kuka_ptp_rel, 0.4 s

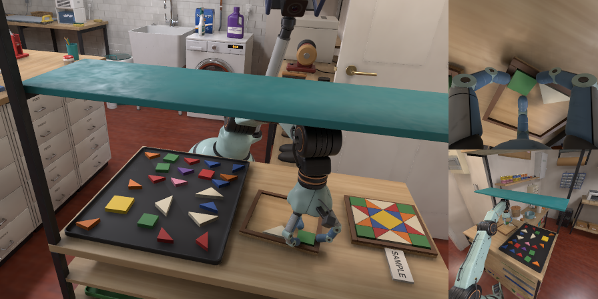R joints 42 45 31 12 92 117, 527 -406 19, 5 2 -100, -92 -39 -6, 47, tips 0 -32 132, 28 15 133, -28 15 133. Torso joints 50. Base. Camera 776 -973 547, -59 66 -47, 73 69 4

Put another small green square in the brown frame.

PTP_REL {A1 0.61, A2 -0.68, A3 -1.49, A4 0.44, A5 1.20, A6 -0.64}
GRIP(48.1)
SET_index({index_x -0.3, index_y 1.0, index_z 0.1})
SET_middle({middle_x 0.1, middle_y 0.9, middle_z 0.1})
